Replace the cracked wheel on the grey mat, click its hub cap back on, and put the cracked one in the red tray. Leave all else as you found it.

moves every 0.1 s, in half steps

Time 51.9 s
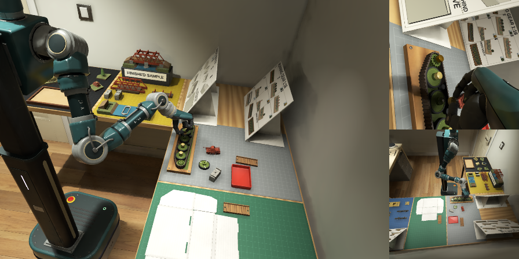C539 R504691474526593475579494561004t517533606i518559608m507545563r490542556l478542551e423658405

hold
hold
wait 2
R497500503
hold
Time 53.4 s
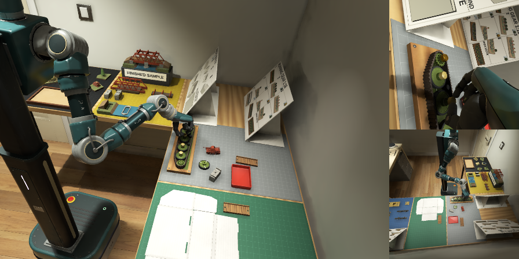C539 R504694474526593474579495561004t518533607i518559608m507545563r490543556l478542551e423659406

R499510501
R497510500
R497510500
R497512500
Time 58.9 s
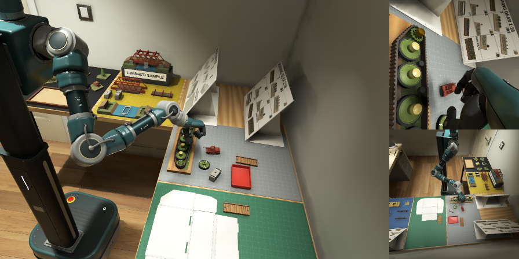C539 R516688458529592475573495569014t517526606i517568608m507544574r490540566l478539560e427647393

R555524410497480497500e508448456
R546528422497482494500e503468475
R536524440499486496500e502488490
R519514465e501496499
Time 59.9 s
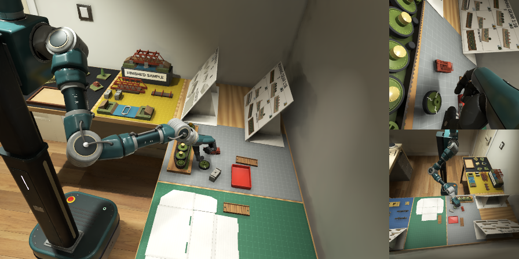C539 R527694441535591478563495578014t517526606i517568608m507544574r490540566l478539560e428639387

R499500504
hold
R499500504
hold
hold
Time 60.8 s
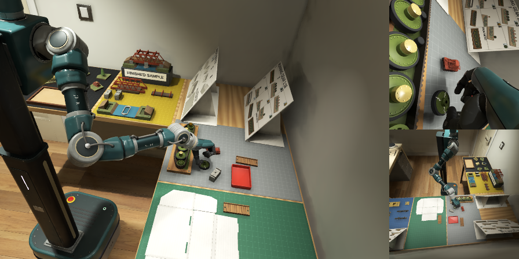C539 R527700441535591478563495578014t517526606i517568608m507544574r490540566l478539560e427642389

R499536501
R499524501
R497510503
hold
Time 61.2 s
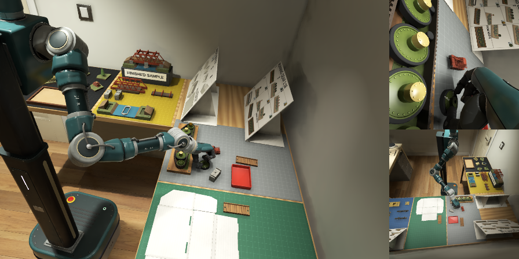C539 R527705441535591478563495578014t517526606i517568608m507544574r490540566l478539560e427644390

hold
R499502501
hold
Rt501505501i500495500
hold
Rt501504500i500495499
Rt501502500i501494500
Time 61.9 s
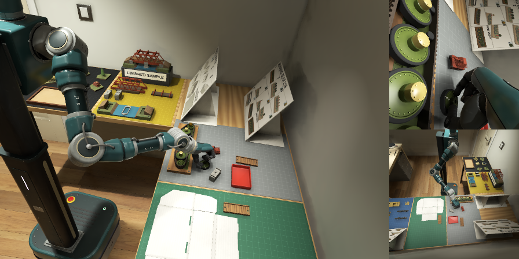C539 R527705441535591478563495578008t517530606i518563608m507544574r490540566l478539560e427643391

hold
R499502501t501499500i501495500
Rt501497500i501495500
Rt501500500i500499500
Rt501504499i500498499m500500499r500500499l501500499
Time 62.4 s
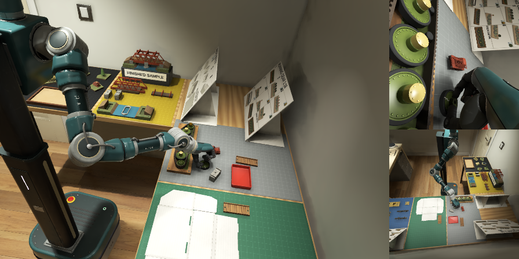C539 R527705441535591478562494578006t517529606i519558608m507544574r490540566l478539560e428643391

Rt501507498i501496497m500500497r500500497l501500497
Ri501494497
Ri501493496m500500497r500500497l501500497
Ri501494497m500500497r500500497l501501498
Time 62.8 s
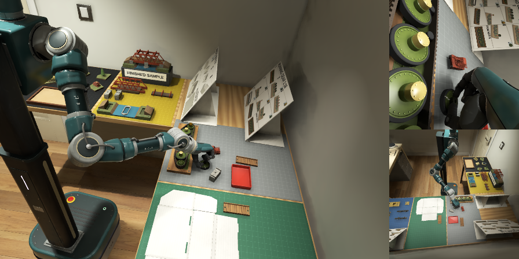C539 R527705441535591478563494578004t517532606i518559608m507544571r490540563l479539557e427643390

Rm500500497l501501498
Rm500500497r500500497l500500498
hold
R500496503t500503498m500500497r500501497l500500498
R500486503
R500474503t500502498m500500497l500501498
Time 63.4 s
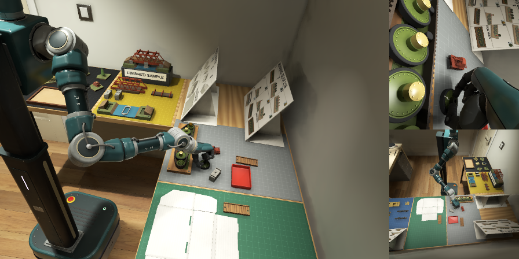C539 R527704441535591478563495578004t518532607i519559608m507544566r490541558l479540553e428643390

R496468501t500500499i500496498m500501498r499501499
R496476501m500501500r499502500l500501500
Rr500501501
Rm500500502l500500502
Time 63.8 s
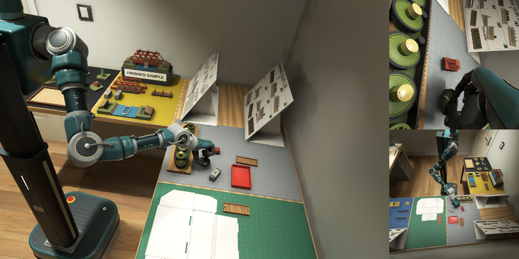C539 R527700441535591478563495578005t518531606i518559608m507545565r490542558l478541552e427642389

R500500503r500500501
hold
R510482502
R530450496500498500500
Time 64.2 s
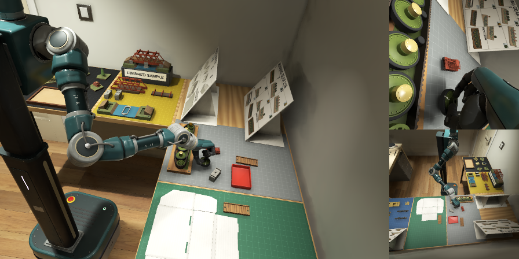C539 R528699441535591478563495578005t518531606i518559608m507544566r490542559l478541554e428641389

R558434488499498499500e551474501
R580444479e558484516
R591468476e567486527
R595482472t499501499m500500501
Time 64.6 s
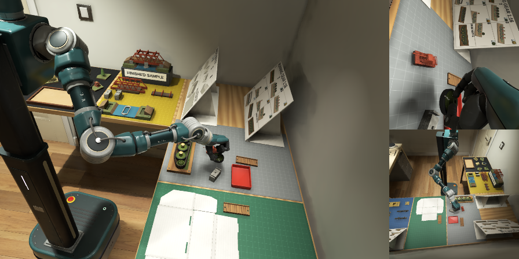C539 R540689437536591478562495578005t518531606i518559608m507544566r490542559l478541554e439636390

R597496470499500499500i501496498
R597504468t499502499m500500499l501500499
R585512470t500503498i501495497r500500499
R571516476i501494497m500500497r500501498l500501498
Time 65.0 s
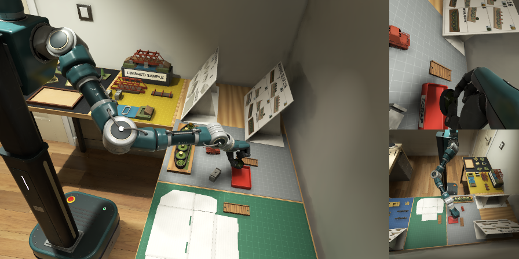C539 R560689431536591478562495579005t517532607i518559608m507544566r490542559l479541553e454631398

R546514484499498496500t500504497
R520506492i501493496r500501498
R500500497499500499500l500500499
Rt500501498i501495497m500501499
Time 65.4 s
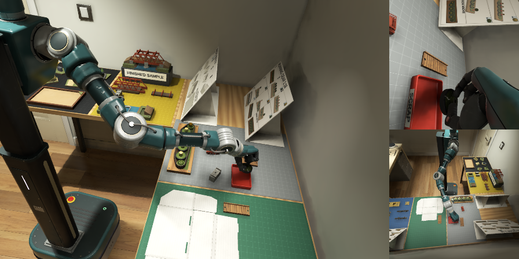C539 R568691428537590478561494579004t517532607i518559608m507544563r490543556l478542551e458631403

Rt500500499i501497498m500500501r500500501l501500500
R497504503t499500499i501496498m500500502r500499502l501499502
R490522498m500499503
R483540494r500499502
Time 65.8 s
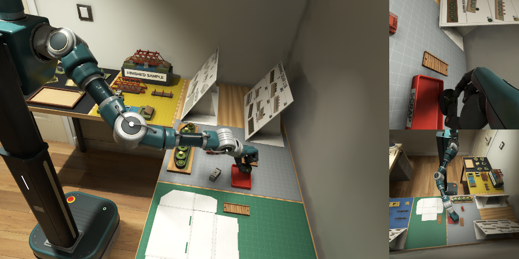C539 R568693428537590477561495579005t517531606i519559608m507544565r490542558l479541553e458632403

R482550493
R489546497
R496536501
R497526503
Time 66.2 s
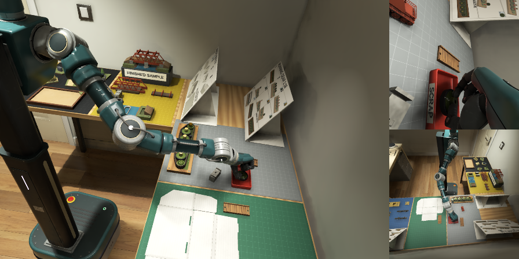C539 R566702426537590477561495579005t517531606i519558608m507544566r490542559l479541553e457636406

R497512503
hold
Rl500500501
Rt501502498i501496498r500500499l500501500
Rt501503498i501495498m500501499r500501498l500501499
Rt500501499i500498499m500500499r500500499l500500499
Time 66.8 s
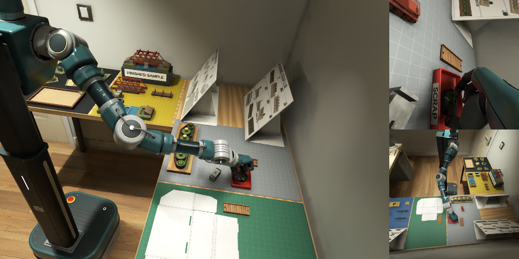C539 R566704427537590478561494579005t517532606i519559608m507545565r490542558l478541552e457637407

Rt499500500i499500500m500499500r500500501l500499500
Rt500499500i500501500m500499501
Rt500497500i500502500
Rt500496501i500503500
R496500501t500496501i500503500
Rt500493502i499509501m500500503r500500502l500500502
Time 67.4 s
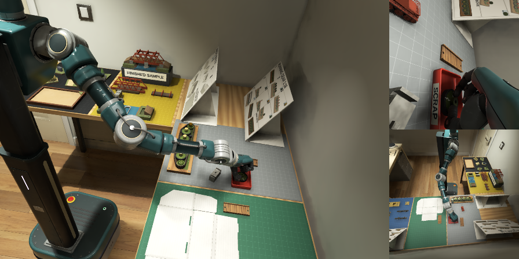C539 R566704427537590478561495579009t516529606i518561607m507544566r490542559l478540553e457637407

Ri499507500m500500505l500500503
Rt501494500i499504500m500500506l500500503
Rt502496500r500500502l500500503
Rm500500503
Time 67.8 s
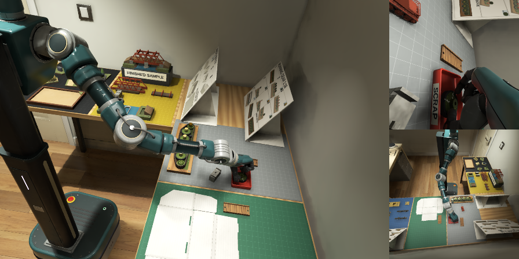C539 R566704427537590477561495579018t516523606i517568607m507543572r490542561l478540556e457637407

Rr500500502
R496498501t502499500r500500502l501500501
R497496500t502500500
R497490500t502500501r500498503l501499502
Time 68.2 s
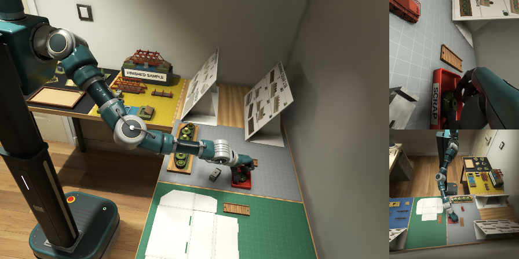C539 R566704426537590477561495579019t517522606i517568607m507543574r490542564l478540558e457637407

R496480501t500504501
R496470504t499501500i500499500
R497462503t499503499i500496499m500500499r500500499l500500499
R496450504t499500500i500499500m499500500r499500500l500499500
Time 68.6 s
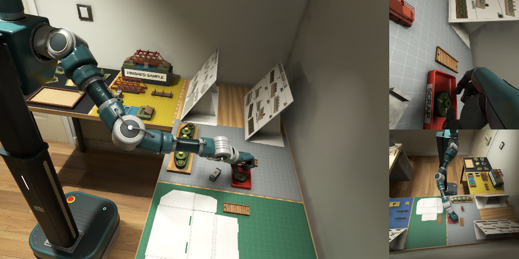C539 R566699426537590477561495579016t517524606i517566607m507543574r490540566l479539559e457635404

R490436507t500503500i500498500r500500499l500500499
R481424512t500501501i499502501m500500501r500500501l500500501
R476416518i500502500
R468418525e483490477
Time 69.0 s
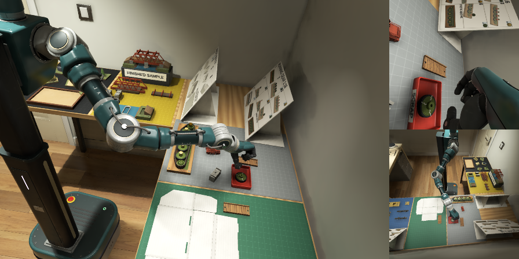C539 R563685428537590477561495579014t517526607i517567608m506543574r490540566l478539560e454629397

R464428529i500501500e479508487
R468448525e483516497
R483474514e496510501
R494492506
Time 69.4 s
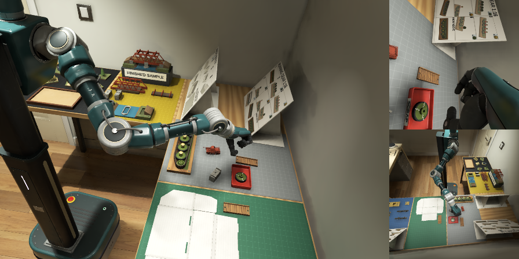C539 R558674432537590477561495579014t517526607i517568608m506543574r490540566l478539560e450631394

hold
hold
hold
hold
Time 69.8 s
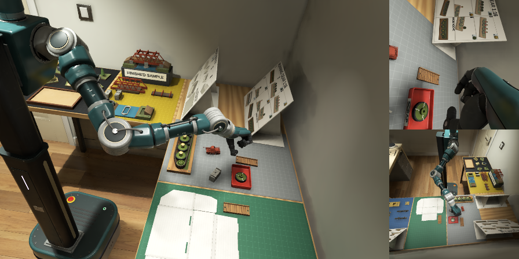C539 R558674432537590477561495579014t517526607i517568608m506543574r490540566l478539560e450631394

hold
hold
hold
hold
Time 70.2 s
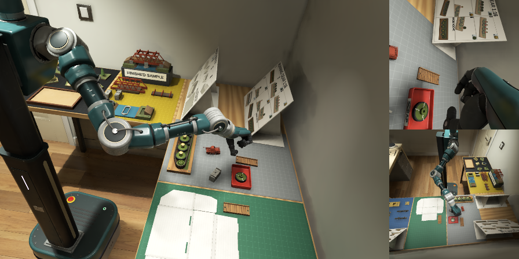C539 R558674432537590477561495579014t517526607i517568608m506543574r490540566l478539560e450631394

hold
hold
hold
hold
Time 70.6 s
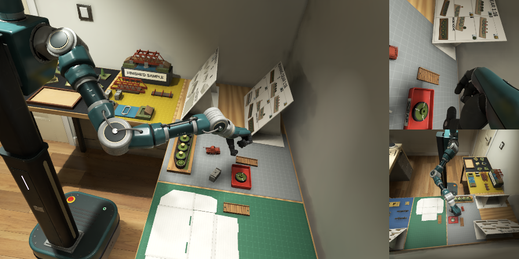C539 R558674432537590477561495579014t517526607i517568608m506543574r490540566l478539560e450631394

done
